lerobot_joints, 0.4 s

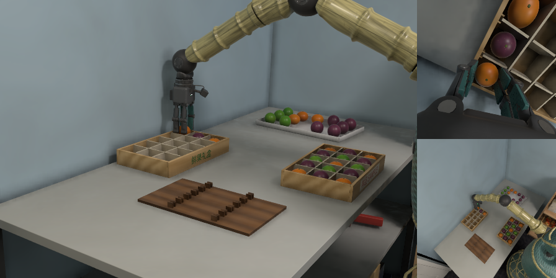R joints 120 7 -4 62 0 -57 -8, 954 -352 850, 0 0 -100, 1 100 0, 46. Torso joints 543. Base. Camera 255 1309 1321, 33 -90 -28, -94 -35 3
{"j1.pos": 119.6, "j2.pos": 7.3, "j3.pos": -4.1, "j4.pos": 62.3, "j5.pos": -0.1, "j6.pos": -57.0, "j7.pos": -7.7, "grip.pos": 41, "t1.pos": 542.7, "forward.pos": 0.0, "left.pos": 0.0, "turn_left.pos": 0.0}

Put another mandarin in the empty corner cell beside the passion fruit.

{"j1.pos": 119.5, "j2.pos": 7.2, "j3.pos": -4.1, "j4.pos": 62.4, "j5.pos": -0.1, "j6.pos": -57.0, "j7.pos": -7.7, "grip.pos": 54, "t1.pos": 542.8, "forward.pos": 0.0, "left.pos": 0.0, "turn_left.pos": 0.0}
